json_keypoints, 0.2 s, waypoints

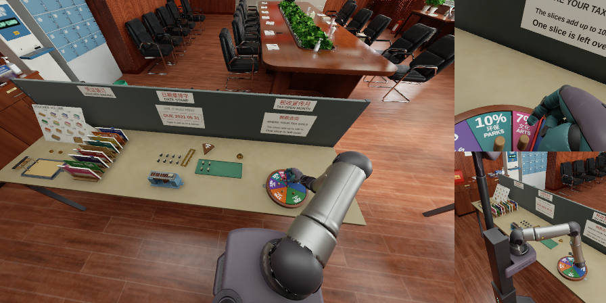R 579 -157 851, 13 41 -90, 98 8 18, 25, tips 15 19 124, 15 74 126, 7 43 74, -10 41 63, -21 39 59. Base. Head 8 51. Camera 18 162 1757, 62 9 -78, 14 -99 0
{"arm": {"points": [563.2, -206.9, 959.5, 557.4, -158.9, 847.4, 601.2, -155.6, 855.5], "thumb": [15.0, 19.0, 124.5], "index": [14.9, 74.2, 125.6], "middle": [6.6, 43.2, 73.6], "ring": [-9.9, 41.0, 62.9], "little": [-21.2, 39.0, 58.8]}, "base": [0.0, 0.0, 0.000], "head": [0.139, 0.890]}

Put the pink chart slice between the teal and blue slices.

{"arm": {"points": [563.0, -207.1, 982.5, 557.4, -159.1, 870.4, 601.0, -155.7, 878.5], "thumb": [14.9, 19.2, 124.5], "index": [14.9, 73.8, 125.5], "middle": [6.6, 43.3, 73.3], "ring": [-9.9, 41.0, 64.9], "little": [-21.1, 39.1, 59.6]}, "base": [0.1, 0.1, 0.000], "head": [0.137, 0.890]}
